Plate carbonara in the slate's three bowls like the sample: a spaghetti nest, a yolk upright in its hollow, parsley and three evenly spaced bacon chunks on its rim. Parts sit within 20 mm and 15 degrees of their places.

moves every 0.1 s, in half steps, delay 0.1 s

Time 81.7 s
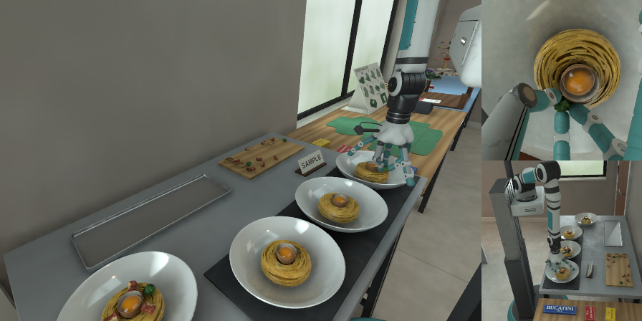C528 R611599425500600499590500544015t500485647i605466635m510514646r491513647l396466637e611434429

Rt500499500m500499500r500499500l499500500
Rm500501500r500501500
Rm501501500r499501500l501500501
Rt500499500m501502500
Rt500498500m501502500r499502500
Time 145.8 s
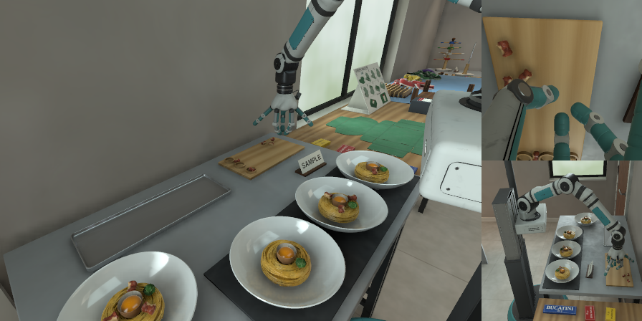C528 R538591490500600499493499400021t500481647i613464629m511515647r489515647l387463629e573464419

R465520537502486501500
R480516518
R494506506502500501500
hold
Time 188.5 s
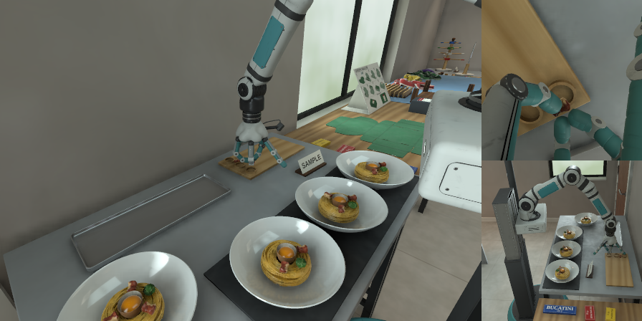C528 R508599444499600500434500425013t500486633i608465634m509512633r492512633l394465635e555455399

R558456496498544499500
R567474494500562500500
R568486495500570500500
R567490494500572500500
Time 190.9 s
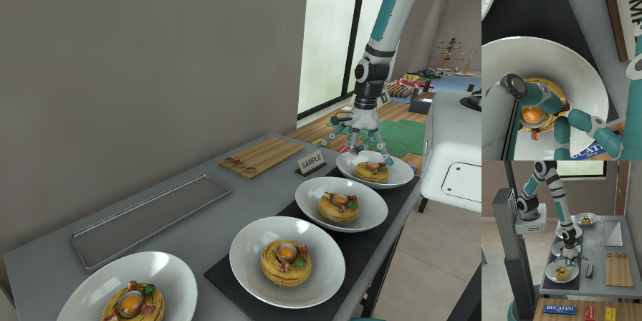C528 R595592437500600500566500575013t500486633i608465634m509512633r492512633l394465635e601434402

R521510497
R507504497
R501500498501500498500
hold
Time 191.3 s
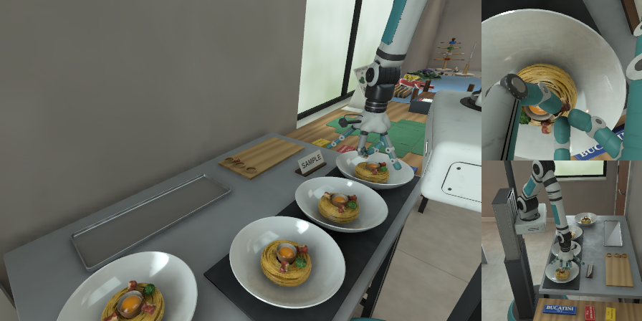C528 R599594437499600500569501573013t500486633i608465634m509512633r492512633l394465635e603435404

hold
R499508502500496500500
R497518505500492500500
R497524505500492500500
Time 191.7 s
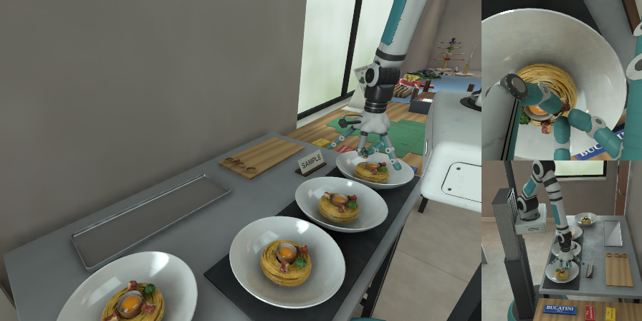C528 R599595437500600500568500574013t500486633i608465634m509512633r492512633l394465635e602437405

R499524502
R499520497
R499514497
R501506498
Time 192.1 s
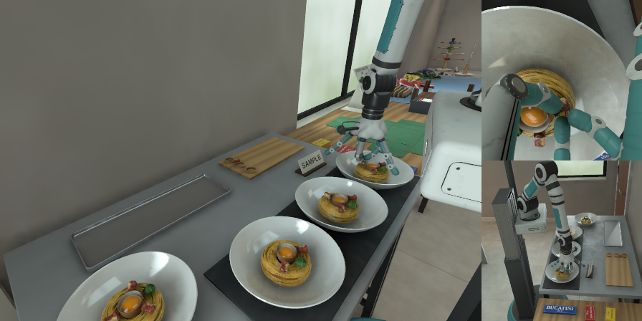C528 R599600437500600500565500576013t500486633i608465634m509512633r492512633l394465635e602440409

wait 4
Ri502499498m500499499r500499499l496499497
Ri501500499m500499500r500499500l499500499
Rt500499500i501500500m500501500r500501500l499500500
Rr499501500
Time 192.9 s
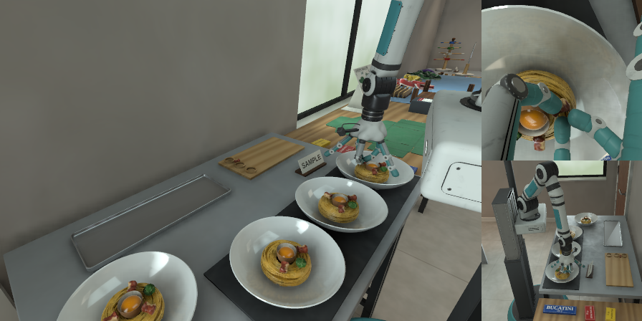C528 R599601437500600500565500576013t500486633i607466635m509512633r492512633l394465635e602440409

Rt500498500m501501500
Rt500497500i502499498m502503500r498503500l497499498
Rt500496500i503498497r498503500l495498496
Ri504498497r498502500l495498496
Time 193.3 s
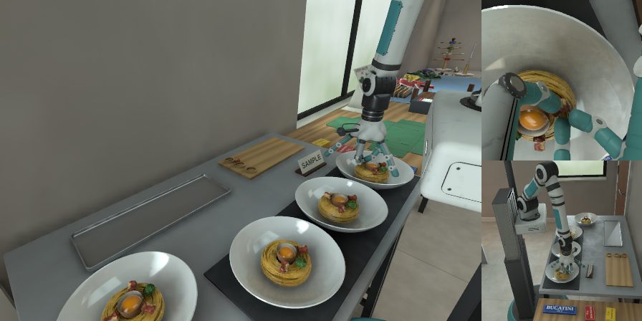C528 R599601437500600500565500576016t500484633i608465633m509513633r491513633l393465635e602440409

Rl496499497
Ri502499498
hold
Ri502499498l499500498
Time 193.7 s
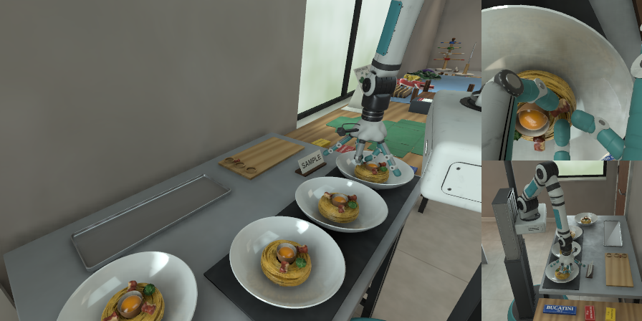C528 R599601437500600500565500576021t500481633i610464631m511515633r489515633l389464631e602440409

Ri503499497
Rl497499497
Ri502500498
R500496500l496499496
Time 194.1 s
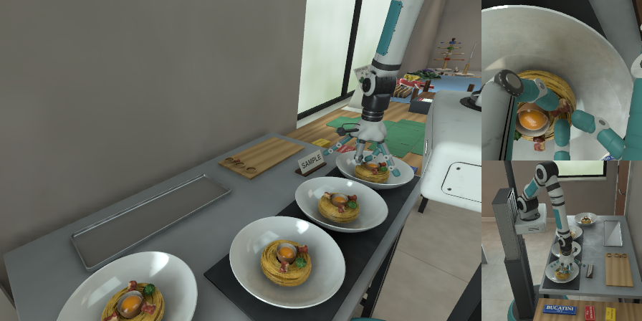C528 R599601437500600500565500576021t500481633i612464630m511515633r489515633l390464631e602440409

R501476498l497499497
R496456499
R472452505500496500500i503499497l497499497
R444462511500490500500
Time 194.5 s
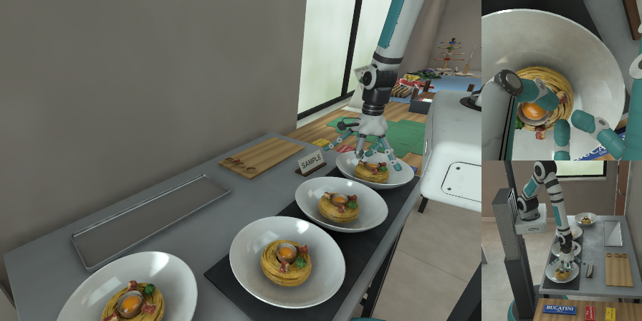C528 R598595438500600500565500576021t500481633i611464631m511515633r489515633l389464631e602437406

R417474519500476500500
R398486523500462500500
R388494526500454500500
R388498526499450502500
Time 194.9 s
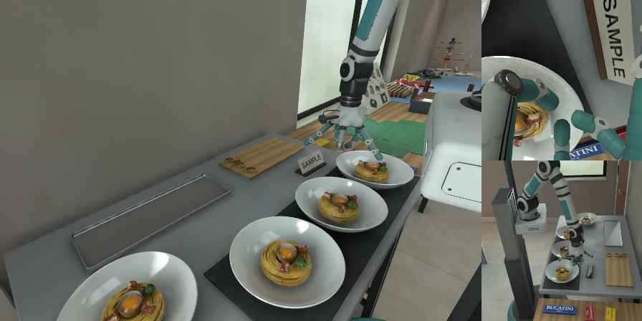C528 R579590442500600500548500588021t500481633i612464630m511515633r489515633l389464631e593435401

R390498527501450503500
R391498526501450503500
R389498524502450501500
R389498524500450500500
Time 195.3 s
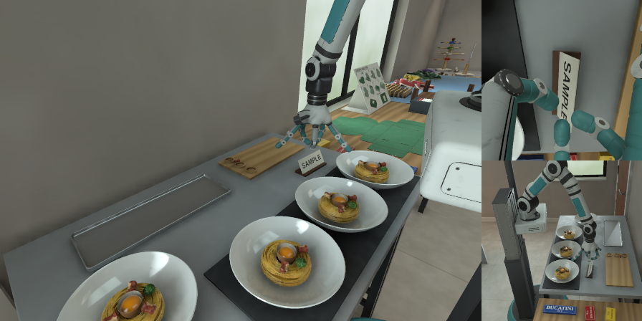C528 R556590448500600500513500599021t500481633i612464630m511515633r489515633l388464630e581439402

R391496526499448502500
R391496526501448503500
R391498526501450503500
R391500526500450500500
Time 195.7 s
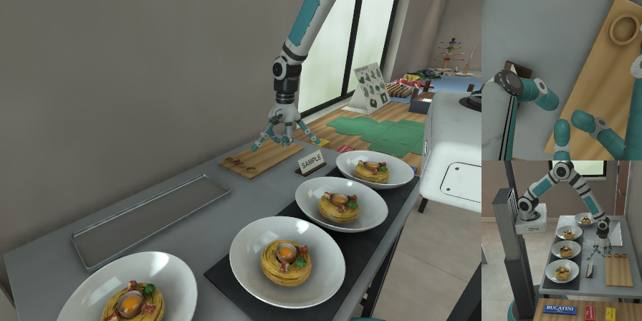C528 R529590454500600500471500596021t500481633i612464630m511515633r489515633l388464630e567448403

R391500526500450500500
R391500526502452501500
R399506524501460503500
R411512522501470503500
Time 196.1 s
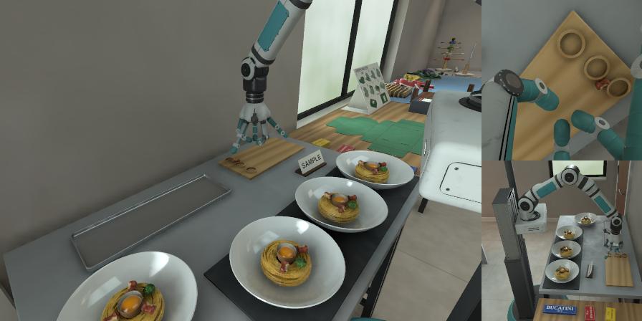C528 R506591460500600500440500580021t500481633i612464630m511515633r489515633l388464630e556459404

R436518517501482503500
R462520510
R484512502
R497502501
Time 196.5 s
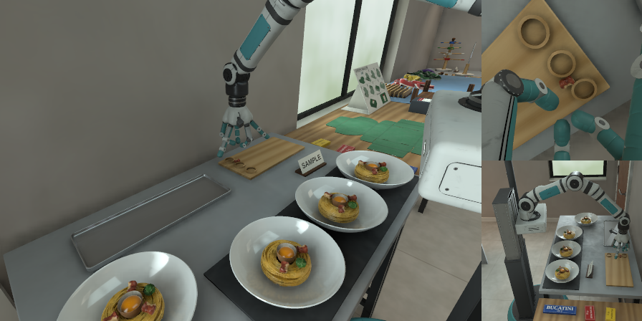C528 R496595462500600500434500575021t500481633i612464630m511515633r489515633l388464630e552467405

hold
R504498501500500500500
hold
R501502498t500499500m501501500r499501500
R499518497t500497500m502503500r498503500
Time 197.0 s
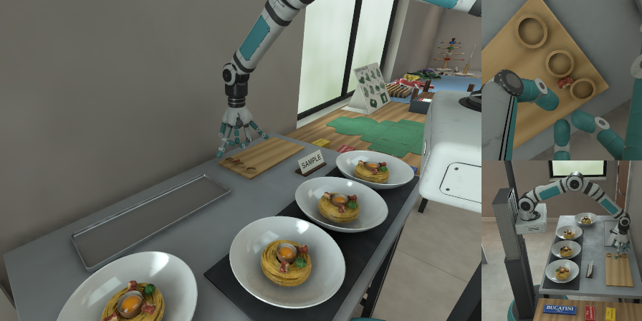C528 R495595462500600500434500575021t500481633i612464630m511515633r489515633l388464630e551468405

R499536497
R498550499
R496552499
R498542499
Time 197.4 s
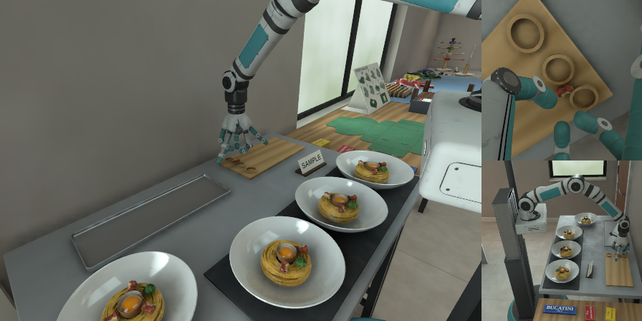C528 R495603462500600500434500575027t500478633i612464630m512518633r488518633l388464630e549475407

R501526498
R504516498
R503510499
hold
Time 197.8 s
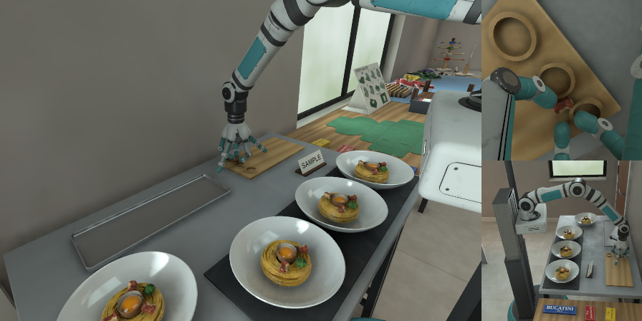C528 R495609462500600500434500575028t500478633i612464630m513518633r487518633l388464630e548478408

hold
R501498498
hold
Rt500502500i501499499m499498500r501498500l499499499
Rt500506500m497495500r503495500
hold
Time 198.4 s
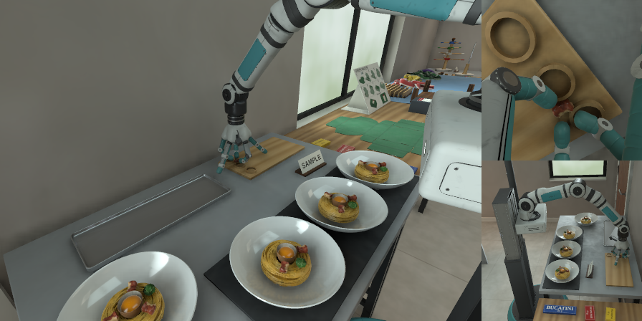C528 R494610462500600500434500575027t500479633i612464630m512518633r488518633l389464631e548478408

Rt500505499i501500499m497495499r503495499l499500499
Rt500505499m497495499r504495499
Rt500505500m497495500r503495500
Rt500505500m500499500r501500500
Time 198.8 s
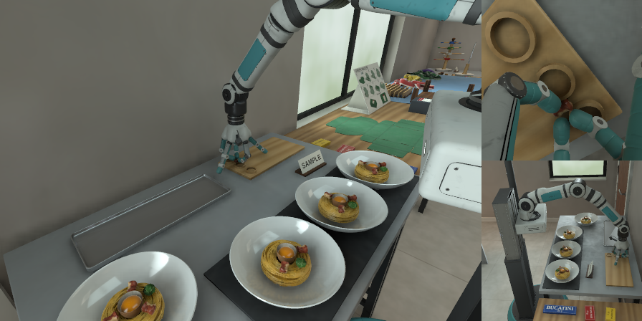C528 R494610462500600500434500575014t500485632i612464630m509513633r491512633l388464630e548478408

Rt500500499i501500499m499499498r500499498l499500499
Ri500500499
R502498501l500500499
R503492499i500500499m500499499
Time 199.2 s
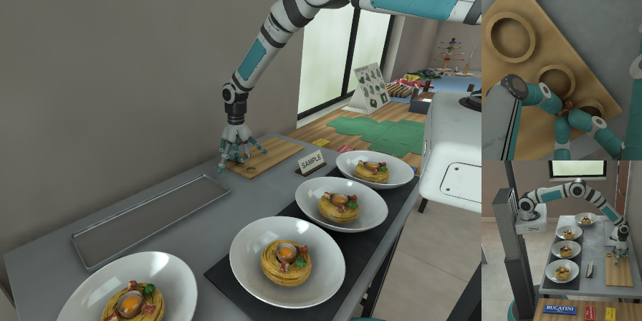C528 R494610462500600500434500575013t500486632i609465632m508512633r492512632l390464632e548478408

R503488499
R501484498l498499498
R501482498i503499497r500500501
R503482499t500501499
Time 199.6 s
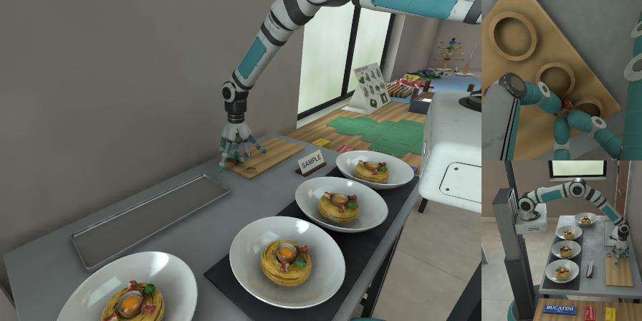C528 R494607462499600500434500575013t500485632i606466635m508512632r492512632l393465634e549476407

R503488499
Rt500501500r501499499
hold
hold
